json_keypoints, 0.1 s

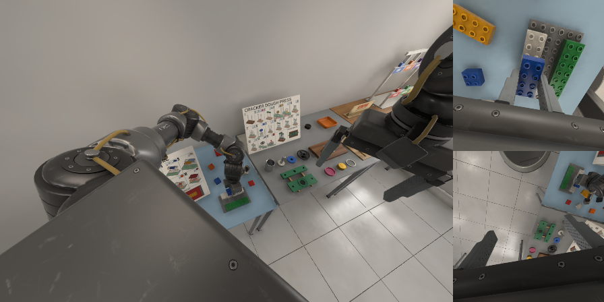R 383 -50 550, 0 0 -100, 0 100 0, 110. L 408 247 62, 0 0 -100, -50 -87 0, 30. Base. Camera 111 48 806, 50 40 -77, 62 -78 0
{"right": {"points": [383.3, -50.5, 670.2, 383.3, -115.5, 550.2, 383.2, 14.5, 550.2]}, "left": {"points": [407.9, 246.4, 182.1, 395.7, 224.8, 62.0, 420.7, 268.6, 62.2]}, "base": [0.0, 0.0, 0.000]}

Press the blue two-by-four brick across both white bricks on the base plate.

{"right": {"points": [383.1, -50.2, 670.3, 383.0, -115.2, 550.3, 382.9, 14.8, 550.3]}, "left": {"points": [409.8, 247.1, 180.4, 401.1, 231.6, 60.3, 419.3, 263.3, 60.5]}, "base": [0.1, 0.1, 0.000]}
